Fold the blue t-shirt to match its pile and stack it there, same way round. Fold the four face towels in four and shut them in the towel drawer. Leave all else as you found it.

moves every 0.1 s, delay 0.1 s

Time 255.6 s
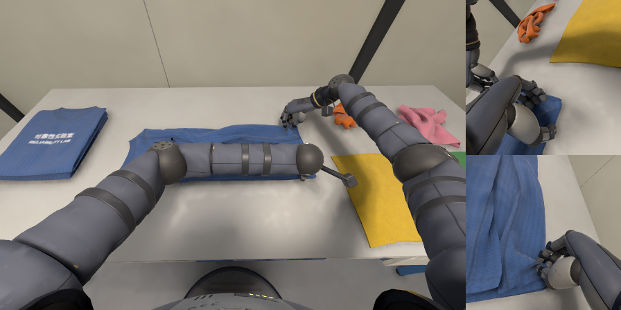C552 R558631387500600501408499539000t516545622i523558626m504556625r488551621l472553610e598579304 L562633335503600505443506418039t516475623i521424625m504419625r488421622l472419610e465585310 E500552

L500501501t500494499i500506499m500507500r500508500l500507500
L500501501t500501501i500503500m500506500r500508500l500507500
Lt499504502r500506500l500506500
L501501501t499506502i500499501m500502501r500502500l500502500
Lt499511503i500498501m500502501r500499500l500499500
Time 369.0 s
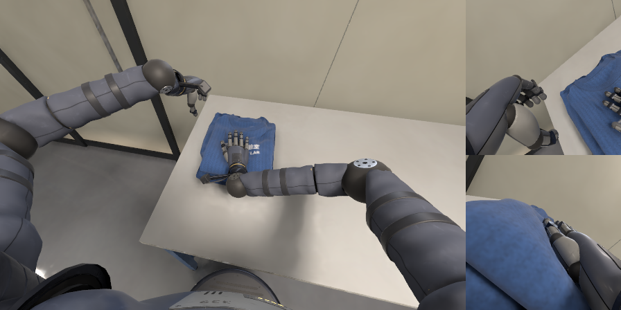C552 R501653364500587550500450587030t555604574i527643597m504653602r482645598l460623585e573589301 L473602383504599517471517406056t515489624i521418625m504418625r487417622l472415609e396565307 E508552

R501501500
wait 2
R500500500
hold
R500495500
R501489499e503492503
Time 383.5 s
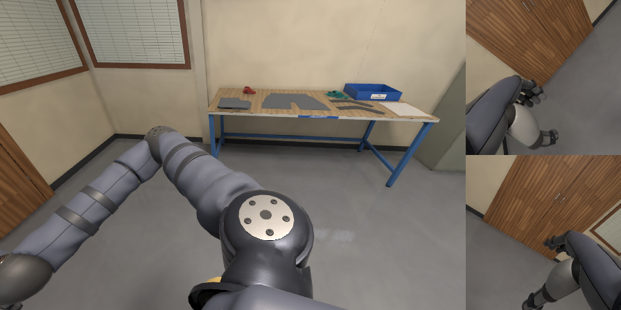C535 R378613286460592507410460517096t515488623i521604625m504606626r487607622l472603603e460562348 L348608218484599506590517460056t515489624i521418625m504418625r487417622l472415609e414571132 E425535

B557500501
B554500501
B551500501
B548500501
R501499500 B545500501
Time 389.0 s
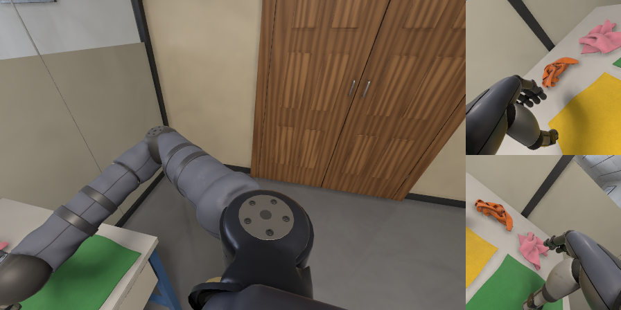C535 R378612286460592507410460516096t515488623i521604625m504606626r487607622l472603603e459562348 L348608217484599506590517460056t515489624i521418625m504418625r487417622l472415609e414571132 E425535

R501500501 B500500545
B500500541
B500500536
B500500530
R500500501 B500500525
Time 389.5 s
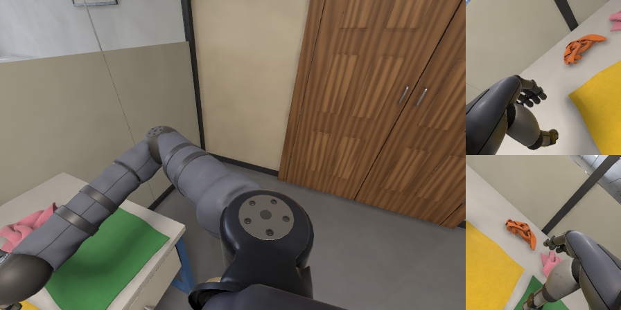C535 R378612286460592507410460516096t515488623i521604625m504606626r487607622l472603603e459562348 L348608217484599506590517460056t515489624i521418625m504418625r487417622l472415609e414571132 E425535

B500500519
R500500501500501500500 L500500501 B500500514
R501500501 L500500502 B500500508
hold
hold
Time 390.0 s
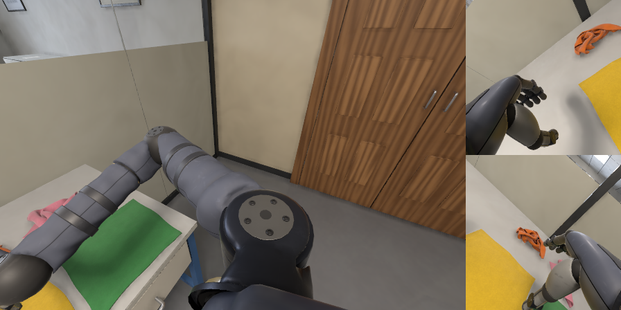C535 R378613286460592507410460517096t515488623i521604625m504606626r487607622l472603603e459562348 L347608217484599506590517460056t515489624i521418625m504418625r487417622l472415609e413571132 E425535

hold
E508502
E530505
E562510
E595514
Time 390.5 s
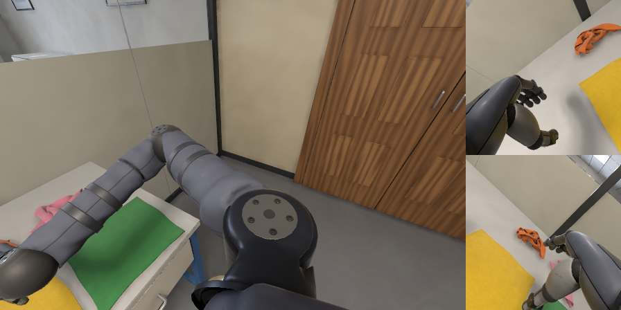C536 R380612291461592509411460521096t515488623i521604625m504606626r487607622l472603603e464562349 L347608224484599507589517457056t515489624i521418625m504418625r487417622l472415609e410571136 E427535

E621519
E638521
E643522
E636521
L500500499 E617518
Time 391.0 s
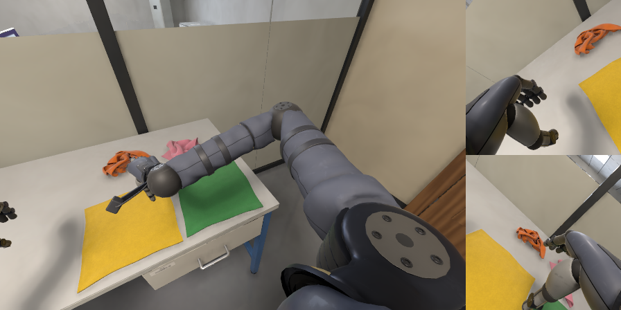C541 R441610352474592530440460569096t515488623i521604625m504606626r487607622l472603603e543560349 L374606317492599515546517413056t515489624i521418625m504418625r487417622l472415609e373569209 E463541

E587513
E552508
R499500500
hold
hold
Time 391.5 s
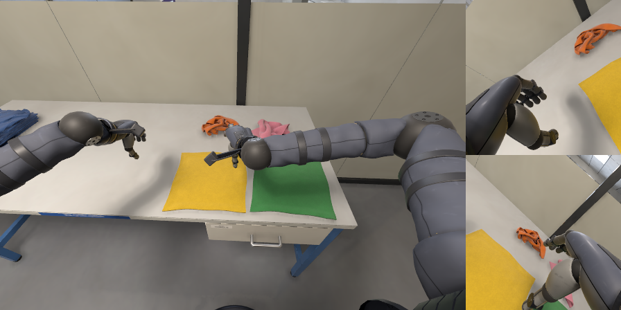C545 R501609367490592539477460589096t515488623i521604625m504606626r487607622l472603603e591558320 L426604364499599517503517402056t515489624i521418625m504418625r487417622l472415609e377567268 E489545

hold
hold
hold
R501501501498501500500t500501500i501500500m500499500r500499500l500501500 L504502502l500501500
R502504502497503500500t500504501i500497501m500496500r500496500l500498501 L509505503499501499500t500498500i500501500r500501500
R503506503495504500500t500507502i500498501m500499500r500496500l500498501 L515510504499501498500t500499500m500501500
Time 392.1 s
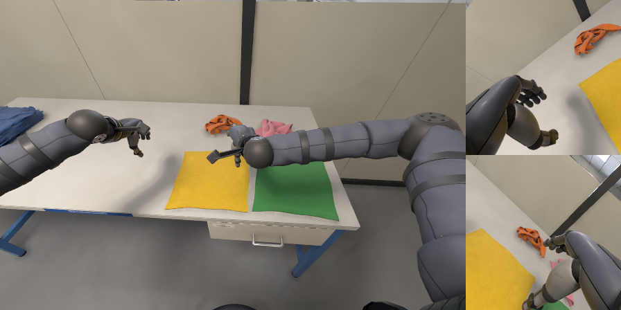C545 R502609367491592538479461590096t515489623i521603625m504606625r487606622l472603603e592558319 L428605366499599517502517401056t515489624i521418625m504418625r487417622l472415609e378567270 E490545

R505509505493505501500t500513503i500496501m500498500r500494500l500496502 L520513506499501498500m500500501r500502500l500501500
R505513506492506501500t499506500i500498500m500495500l500499500 L524517508498501498500t500495500i500502500m500501500
R506517506490508501500t499506500i500493500m500491500r500492500l500497501 L527521509498502497500t500498500i500502500m500503500r500502500l500502500
R506520506490508501500t500499499i500492499m500489500r500496500l500496502 L527525509498502497500t500495500i500503500m500502500
R505522506491507502500t500505499i500491499m500488500r500493500l500490505e494506502 L525527508498502497500t500499500m500503500r500502500l500502500
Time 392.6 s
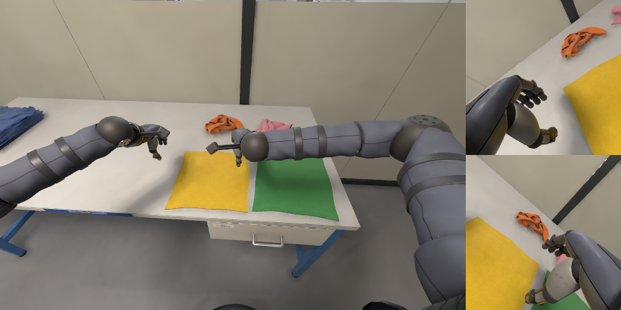C545 R505617369493597524490475596081t515500625i521595626m504597625r487596622l472599605e590560320 L440614369504599513500513401050t515485624i521420625m504420625r487420622l472418609e384572277 E490545

R505525505491506502500t500507500i500495500m500494500r500495500l500491504e496507501 L523529507498501498500t500496500i500502500m500501500
R505527505492506501500t500509500m500499499r500493500e495510501 L520530506498501498500t500499500i500502500m500503500r500503500l500502500
R504530504493505501500t500502500i500496500m500497500r500498500l500495501e494512501 L515533504497501498500t500496500i500502500m500501500l500502500
R502533503494503501500t500507500i500489500m500488500r500491500l500491500e495515500 L510535504497501499500t500500501m500502500
R501534502495502501500t500509500i500489500r500488500l500494500e494515500 L506537502498500500500t500497500i500502500
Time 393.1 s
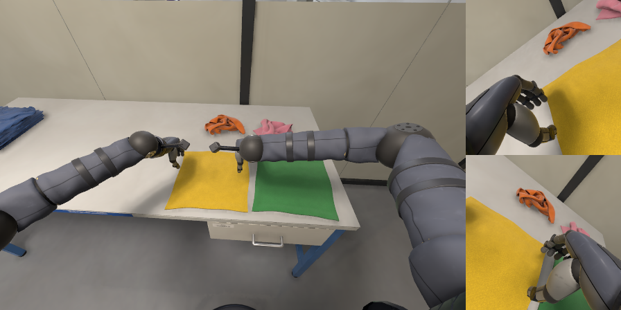C545 R507632371492599510501491600064t515508625i521586626m504587625r488589622l472586610e587565320 L451631373509599508498508400043t515481624i521423625m504423625r487423622l472420609e393580283 E490545

R501534500496501500500t500506500i500498500m500499500r500493500 L502537500498500500500t500502500i500501500
R500531500498500500500t501517498i500493499m500498499r500495500l500497500 L500532500498500500500e507510500
R499526500499500500500t500503500i500498500m500497500 L500525500498500500500t500502500i500499500e507507501
R500520500499500500500t500508498i500492499m500494499 L500519500e505506501
R500514499t499495500i500501500m500498500 L500514500
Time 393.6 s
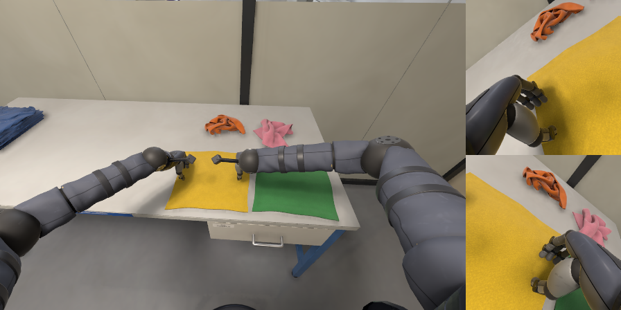C545 R508649372492600504503496600040t515522624i521575625m504577625r488577622l472579609e584573320 L452649373509600503498504400044t515483624i521424625m504424625r487423622l472421609e398587284 E490545

R500507500 L500506500
R500501500 L500501500
hold
hold
R500502500 L500501500
R500504500 L500503500
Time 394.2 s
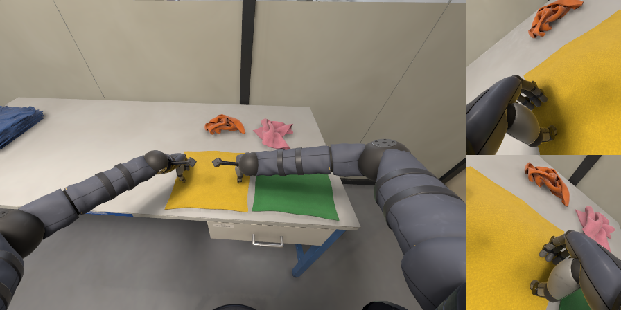C545 R508651372492600504502496600043t515518624i521576625m504576625r488577622l472579609e583575320 L452651373509600504498504400044t515483624i521424625m504424625r487423622l472421609e399588284 E490545

R500504499 L500504500
R500504500 L500504500
R500504500 L500505499
R500504500 L500505499
hold
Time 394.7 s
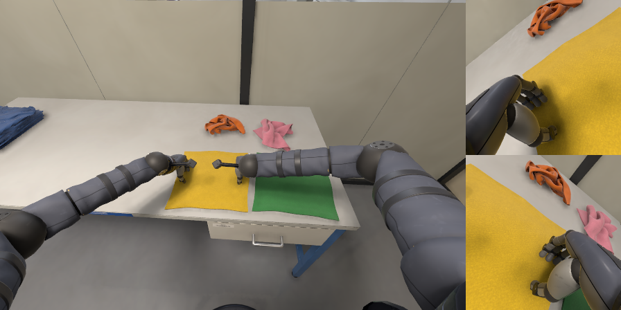C545 R508653372492600504502496600043t514518624i521576625m504576625r488577622l472579609e583576320 L452653373509600504498504400044t515483624i521424625m504424625r487423622l472421609e399589284 E490545

Rt501499501m500500501
hold
hold
Rt501503500i500498500m500499500r500493500l500494500 Lt500497500i500501500m500501500r500506500l500506500
Rt501508499i500495500m500498500 Lt501491499i500504500m500502500
Rt502513498i500493499m500496499 Lt501485497i500507499m500504499
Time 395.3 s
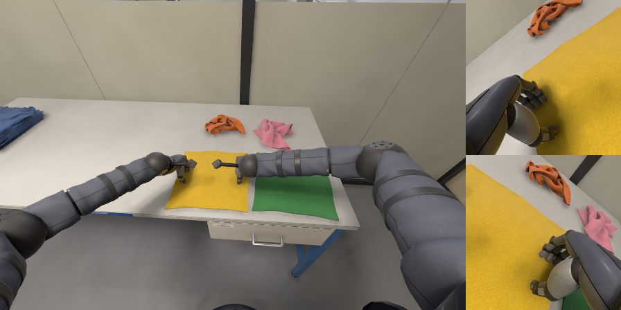C545 R507653372491600504502496600042t514519624i521575625m504576625r488573622l472575610e582576320 L452653373509600504498504400043t515481624i521424625m504424625r487426622l472424609e399589284 E490545

Rt501511498r500497500l500497500 Lt501485497i500508499m500505499r500502500l500502500
Rt500508498i500496499m500496499r500497500l500497500 Lt501488498i500507499m500505499r500503500l500503500
Rt500502500i500498500m500497500r500497500l500497500 Lt500495500m500504500r500503500l500504500
Rt500499501i500500501r500497500l501497500 Lt500501501i500501500r500504500l500504500
Rt500499501i500500501 Lt499504502m500503501r500504500l500504500
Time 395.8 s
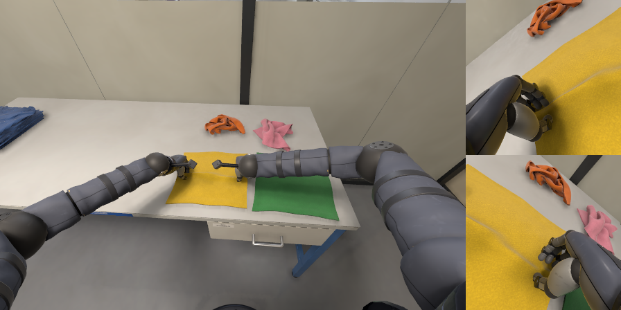C545 R507653372492600504502496600024t516530623i521568624m504571624r488568622l472570610e582577320 L452653373508600504498504400018t516465622i521434624m504430624r488432622l472430609e400589284 E490545

Rm500498500r500498500l500498500 Lt499505502i500500501l500503500
Rt500502499i500497499m500497500r500498500l500498500 Lr500503500l500503500
Rt500502500r500498500l500498500 Ll500503500
Rt500506499i500495499m500496500 Lt500501500i500501500m500502500r500503500
Rt500511497i500494499m500496499
Rt501518494i500490498m500494499r500498500l500499500 Lt500497500i500503500m500502500l500501500
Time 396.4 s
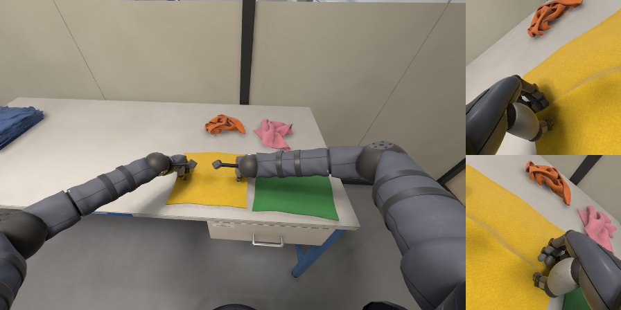C545 R507653372492600504502496600020t516532623i521566624m504568624r488565622l473566610e582577320 L452653373509600504498504400020t516468623i521434625m504433625r488437622l472435609e400589284 E490545

Rt501516495i500491498m500494499r500498500l500498500 Lt500493499i500505499m500503500
Rt501513495i499491497m500494499r500497500l500497500 Lt501485496i500509498m500505499l500501500
Rt501509497i499492498m500495499r500497500l500497500 Lt501484494i500509497m500506498r500502500l500502500
Rt501512495i499490497m500494499r500497500l500497500 Lt502484493i500510497m500507498r500503500l500503500
Rl500497500 Lt501489495m500505499r500503500
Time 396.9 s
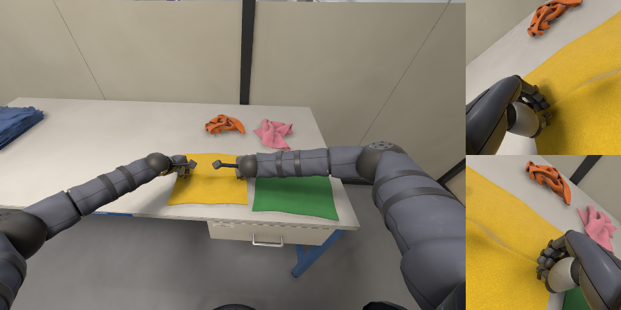C545 R507653372492600504502496600002t516544620i520561624m504562624r488561622l472563610e582577320 L452653373509600504498504400003t516458621i521441624m504438624r488439622l472437609e400589284 E490545

R501501500t502516492i500487495m500493498r500498500l500497500 L500501500t502483492i499511496m500506498
Rt502516493i500486496r500498500 Lt502482491i499512496m500507498r500501500l501502500
R501501500t502517492i500485495m500493498l500498500 L499500500t502481491i499513496r500501500
R501500500t502518492r500498500 Lr500501500
Rt502518491i499484494m500492498l500498500 L499500500t503479490i500514495m500507498r500502500l500502500
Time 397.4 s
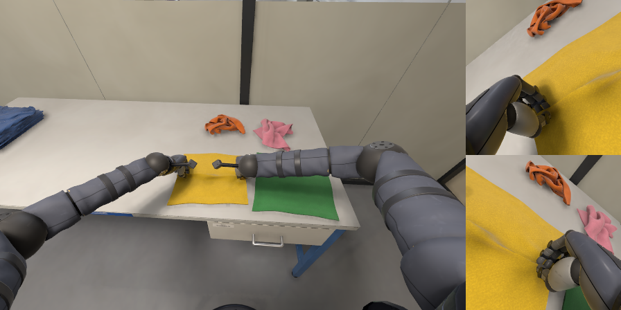C545 R507653372492600504502496600000t516546620i521560625m504559624r488557621l472559610e582577320 L452653373509600504498504400001t516457621i520441624m504440624r488442622l473441609e400589284 E490545

R501500500t502518491r500498500l500498500 L500499500m501508498
Ri499483493l500498500 Lt503478489i499515494r500502500l500502500
R500500500i499482494m501492497r500498500
R500500500t503517492l500499500 Lm500508497l500501500
Rr500498500l500498500 Lr500501500
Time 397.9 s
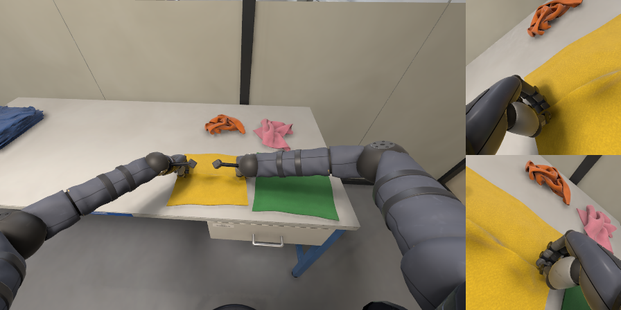C545 R508653372492600504502496600000t515552618i520556624m504554623r488554622l472556610e583576320 L452653373509600504498504400001t516457621i520441624m505441625r488445622l473443609e399589284 E490545

Rt503514493i500485494m500495498 L500499500
R500499500i500484493r500498500l501498500 Lt503477489i500516494l500501500
Rt503514493
Rm501495498l500499500 Lm500508497r500501500
Li500517494l500501500
Rt503514493i497485494m501494498r500499500l500499500 Lt503476488m500509496
Rt503514492 Lr500501500
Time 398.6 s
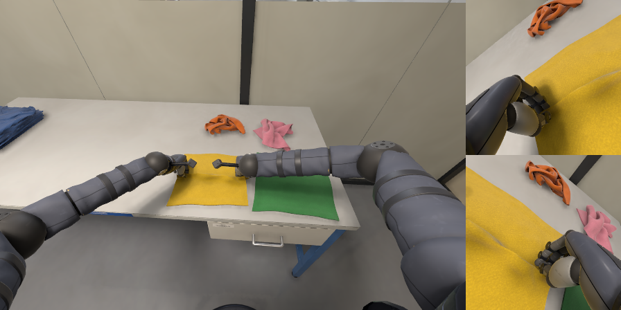C545 R508653372492600504502496600000t515553619i523555625m504553624r488552622l472553610e583576320 L452653373509600504498504400001t516457622i520442625m504442625r488446622l473445609e399589284 E490545

R500499500t503515492i497484493 L500499500i500517493m501509496l500501500
R500497500m500494497r500499500l500499500 L500497500r500501500
R500495500 L500495500
R500493500 L500493499
R500491499m501494497 L500490499
R500488499501500500500r500499500l500499500 L500488500501500500500
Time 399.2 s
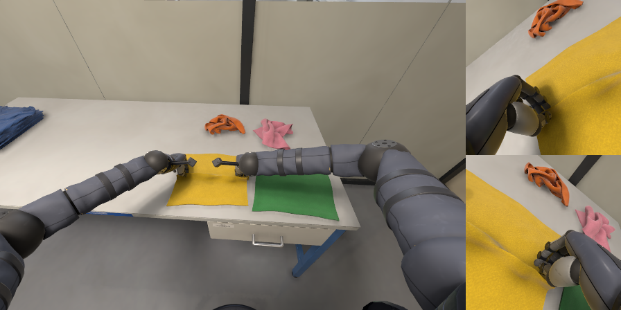C545 R508651372492600504503496600000t515554619i524554625m504552624r488550622l472552610e583575320 L452651373509600504498504400001t516457622i521442625m504442625r488447622l473446609e399588284 E490545

R500488500t503515492r500501500l500501500e502492501 L500488500
R500490500e502492501 L500490500
R500492500e501495501 L499492500
R500495500t502512494i495486495m500495498e502497500 L500495500
R500496500501500500500t501504497i496491497m500497499 L500496500
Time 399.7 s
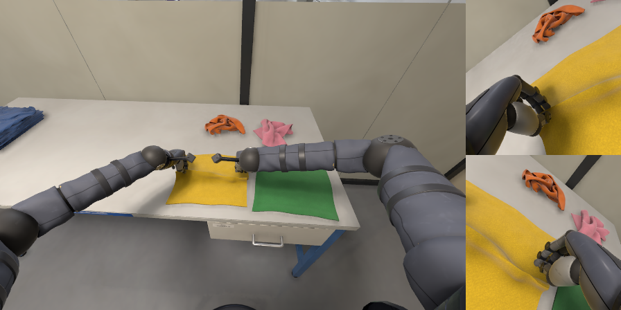C545 R508645372492600505503495600000t516554619i525554625m504552624r488551622l472553610e584572320 L452645373508600505498505400001t516457622i521442625m504442625r488447622l473446609e397586284 E490545

Rt500496501i498494499m500499500
Rt500489503i500497500m500501501
Rt499490503i500498500
Rt499492502
Rt499494501m500502500
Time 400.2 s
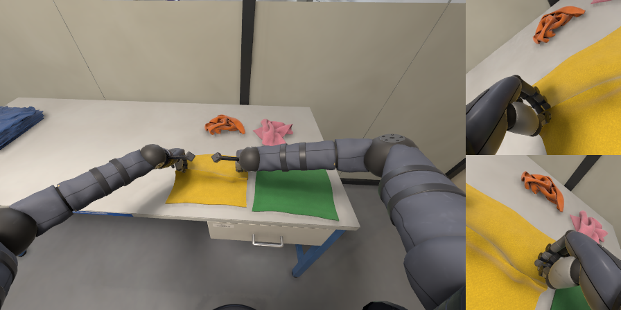C545 R508644372492599506503495600000t515548620i522555626m504552625r488551622l472553610e585572320 L452644373509600504498505400001t516457622i521442625m504442625r488447622l473446609e397586284 E490545

Rt499494501i500501500m500502500r499503500l500503500
R500501500t500491502i500506500m500506500r499508500l500505500
Rt500491502i500507500m500506500r500508500l500508500
R499501500t501491501i499508500m500508500r500508500l500508500
Rt501495501r500506500l501506500
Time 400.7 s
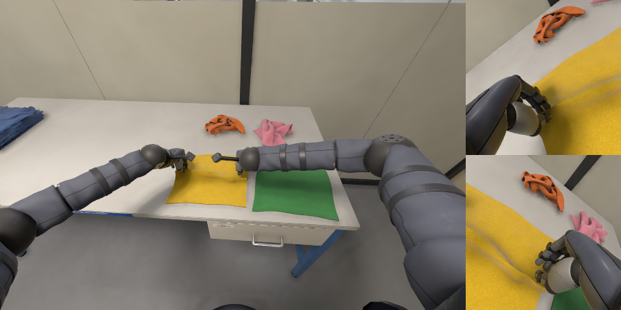C545 R508645372492599506503495600008t514535623i522559626m504558625r487558621l472558610e585572320 L452644373509600504498505400001t516457622i521442625m504442625r488447622l473446609e397586284 E490545

Ri499502500l500504500
hold
Rt500497500i500502499m500503500r500503500l500504500
R500501500
Rt500498500
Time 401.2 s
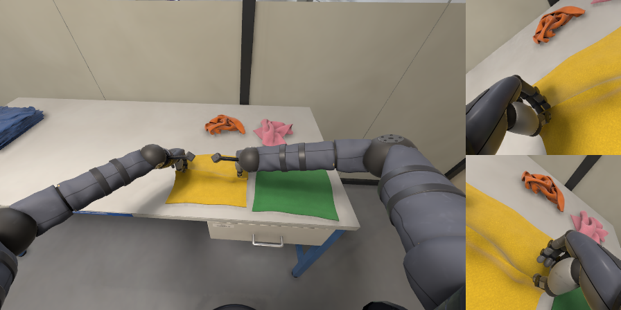C545 R508645372492599506503495600020t515529624i521564625m504565625r487565621l472566610e584572320 L452644373509600504498505400001t516457622i521442625m504442625r488447622l473446609e397586284 E490545

hold
Rt500497500i500503500m500503500r500503500l500504500
hold
R500501500t500495500i500505500m500505500r500505500l500505500
hold
Rt501495500i500506500m500505500r500506500l500505500
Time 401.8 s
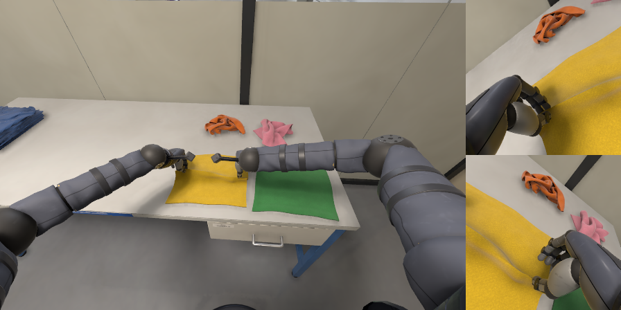C545 R507645372492599506503495600029t514525624i521569625m504569625r487569621l472572610e584573320 L452644373509600504498505400001t516457622i521442625m504442625r488447622l473446609e397586284 E490545

R500501500
hold
hold
R500500500500499500500t500497500i500502500m500503500r500502500l500503500
R500502500
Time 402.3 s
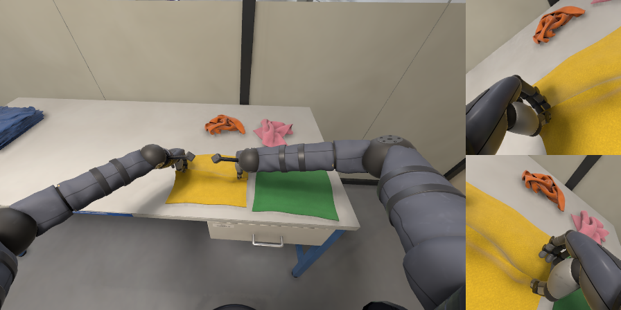C545 R507646372492599506503495600039t515520624i521575625m504574625r487575622l472577610e584573320 L452644373509600504498505400001t516457622i521442625m504442625r488447622l473446609e397586284 E490545

R500503500t500495500i500504500m500504500r500504500l500504500
R500503499
R500503500t500496500i500504500m500504500r500504500l500504500
R500503500
R500503500t500496500i500504500m500504500r500504500l500504500
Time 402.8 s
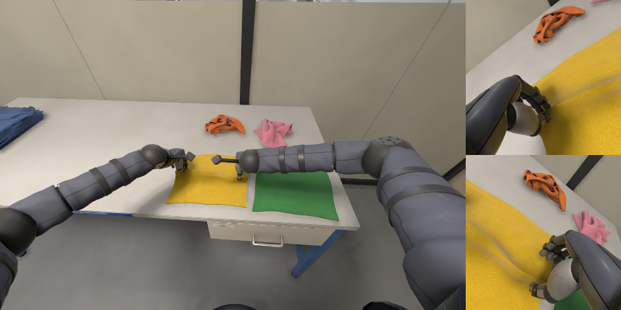C545 R508647372492599506502495600049t515515624i521579625m504579625r487580622l472582610e584574320 L452644373509600504498505400001t516457622i521442625m504442625r488447622l473446609e397586284 E490545

R500503500
R500503500t500496500i500504500m500504500r500504500l500503500
R500503499
R500503499t500496500i500504500m500504500r500504500l501502500
R500503500l500502499
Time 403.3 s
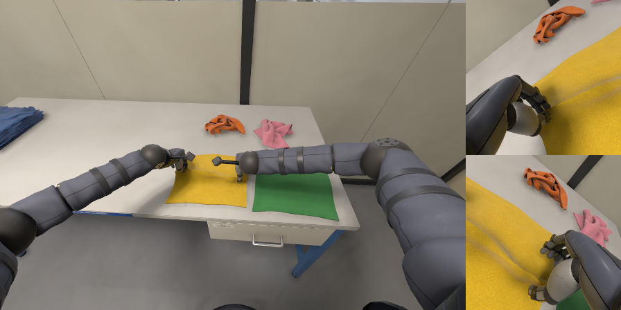C545 R508649372492599506502495600060t515510624i521584625m504585625r487585622l472587610e584575320 L452644373509600504498505400001t516457622i521442625m504442625r488447622l473446609e397586284 E490545

R500504500
R500505500
R500505500l500503499
R500506500
R500506500
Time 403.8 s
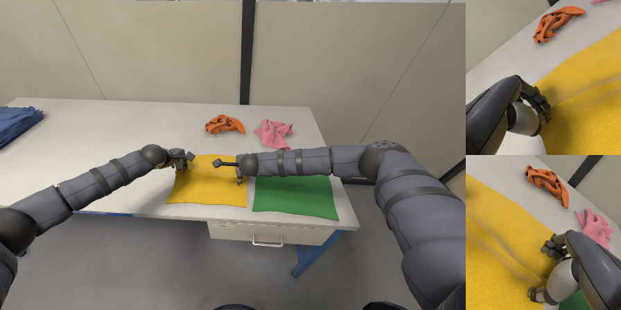C545 R508651372492599506502495600065t515507624i521587625m504587625r487588622l473586610e583576320 L452644373509600504498505400001t516457622i521442625m504442625r488447622l473446609e397586284 E490545

R500506500
R500504500
R500503499
hold
Rt501499501
hold
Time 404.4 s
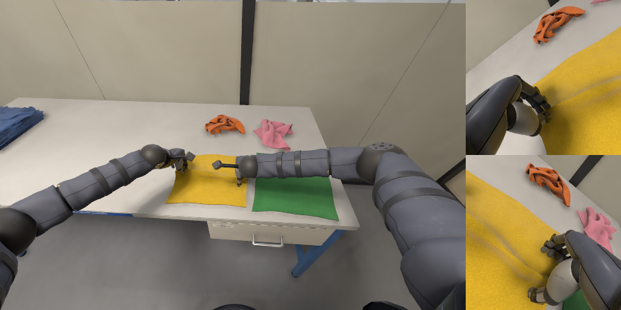C545 R507653372491599505502495600065t514507624i521587625m504587625r487588622l473588610e583577320 L452644373509600505498505400001t516457622i521442625m504442625r488447622l473446609e397586284 E490545

Rt501504500i500498500m500499500r500494500l499496500
Rt501509500i500495500m500498500l499496500
Rt502518499i499491500m500495500l499497499
Rt502529495i499486499m500492499r500497500
R501503500501501500500t502532493i499483498m500490499r500496500l500498498
Rt501519495i500487498m500490499r500492500l500494499
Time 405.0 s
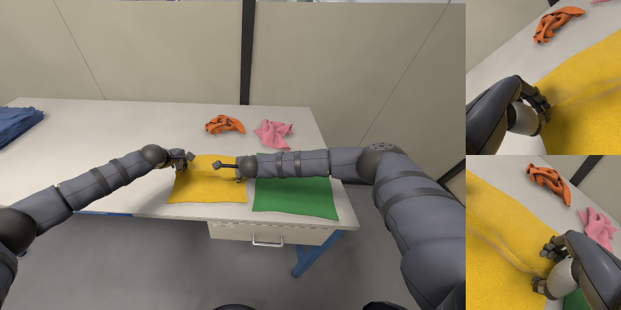C545 R507653372491599505502495600033t516529622i520574625m504581625r487581622l472582610e583577320 L452644373509600505498505400001t516457622i521442625m504442625r488447622l473446609e397586284 E490545

R501501500501500500500t500503500i500494500m500492500r500490500l500491500
Rt499494503m500494500r500490500l500491500
Rt499493503i500501501r500494500
Rt499489503i500504501m500500501r501500500l500501500
R500501500501500500500t499488503i501505501m500500501
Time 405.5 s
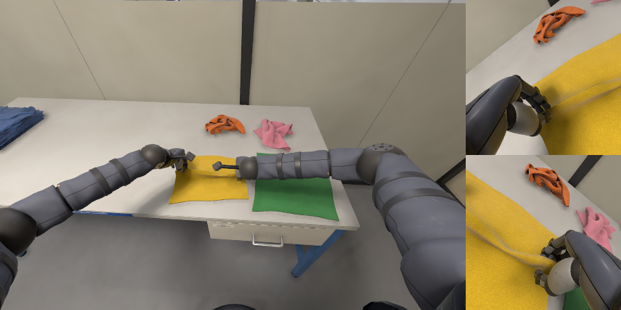C545 R508654372491599507502494600018t516536622i520566624m504571624r487569622l472571609e583578319 L452644373509600505498505400001t516457622i521442625m504442625r488447622l473446609e397586284 E490545

Rt499488503i501505501r500503500
R500501499501500500500t500496501i500501500m500501500r500496500l500495500
R500502499501500500500t500502500i500497500m500499500
R500502499501500500500t501511498i500493499m500497500
R500502499501500500500t502520494i500489498m500494499e499498501
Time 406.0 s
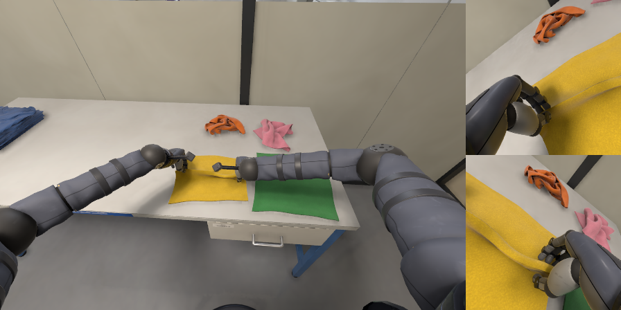C545 R507653372491599509502492600025t515530623i521568625m504571625r488567622l472569609e583578319 L452644373509600505498505400001t516457622i521442625m504442625r488447622l473446609e397586284 E490545

R500502500501500500500t503526489i499485495m500492497r500498500l500498500
R499501500501500500500t502521491i499487496m500492498r500497500l500497500
R500500500501500500500i499488496r500497500l500497500
R500500500501500500500m501494499
R500500500t502517492i500486496m501493498r500497500l500497500
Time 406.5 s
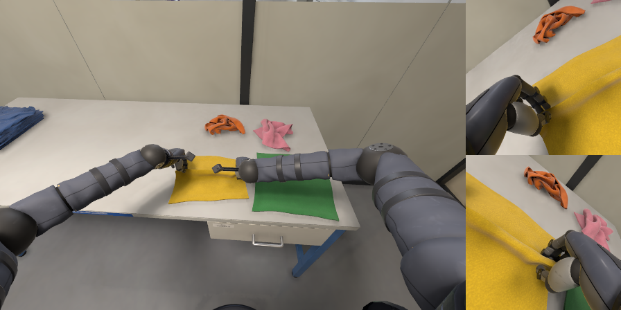C545 R507654372492599511502490599005t517544620i520562624m504565624r488563622l472565609e583578319 L452644373509600504498505400001t516457622i521442625m504442625r488447622l473446609e397586284 E490545

R500500500501500500500
R500499500t502518491i500485495m500493498r500497500
Rt502519491m500493498l500498500
R500499500i499485495m500493498r500498500
hold
R500499500501500500500t502520490i499484494m500492497l501499500
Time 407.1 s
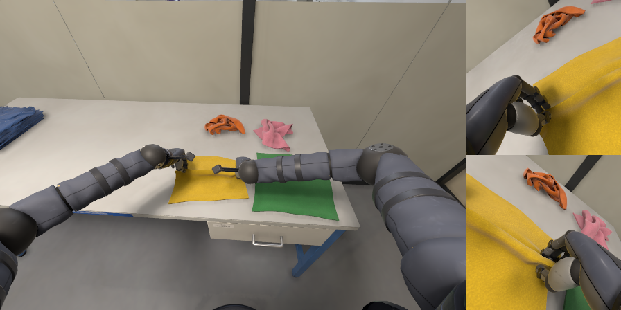C545 R507653372491599512502488599004t517544621i521561625m504564625r488560622l472561609e583578319 L452644373509600504498505400001t516457622i521442625m504442625r488447622l473446609e397586284 E490545

Rr500498500
Rl500499500
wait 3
R500499500m501492497
hold
Ri500483494
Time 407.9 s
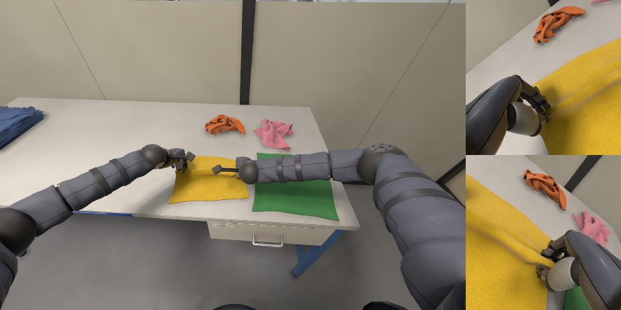C545 R507653372491599513502488599003t517544621i520561625m504563625r488558622l472560609e583578319 L452644373509600504498505400001t516457622i521442625m504442625r488447622l473446609e397586284 E490545

hold
Rt502521490
Rl500499500
hold
R500498500m500491497r500499500 L500498500501500500500
R500495500499500500500t502521489 L500495500
R500491500 L500492500501500500500
R500488500499500500500t502522489i499482493r500499500l501499500 L500488500
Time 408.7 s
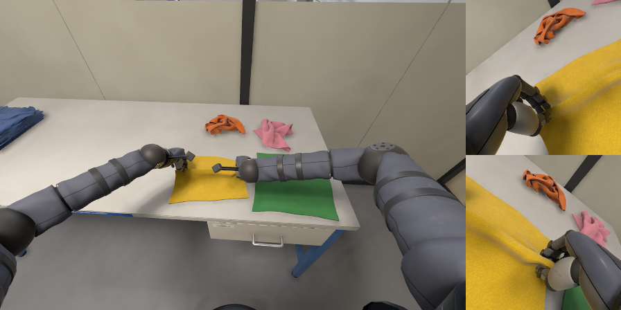C545 R507651372492599512502488599003t517544621i521561625m504563625r488558622l472559609e583577319 L452643373509599505498506400001t516457622i521442625m504442625r488447622l473446609e397585284 E490545

R500484500 L501485501502500500500
R500481500 L501481502503500500500
R500479500 L500480502502499500500
R499478500e501486503 L500479502502499500500t503475488
R499478501 L501479502503500500500
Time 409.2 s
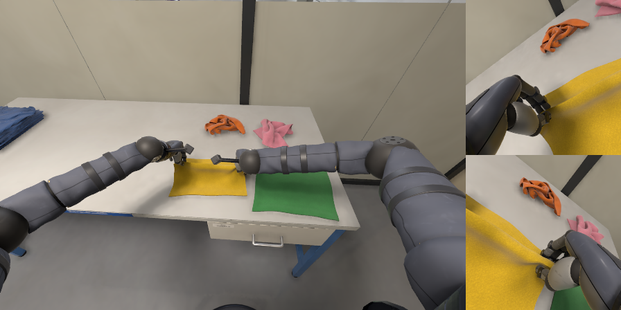C545 R507642372491599511502489599003t517544621i520561625m503563625r488557622l473558609e585573320 L453634374509599509498509400001t516457622i521442625m504442625r488447622l473446609e395583284 E490545

R500479502 L500479503503500500500e496490501
R500480503501500500500 L500480504502500500500i499518493m500510496r500501500e497489502
R499479504503500500500 L501479505503500500500
R500482504503500500500 L501482505t503475487l500501500
R500484505503500500500 L501484504502500499500i500519492
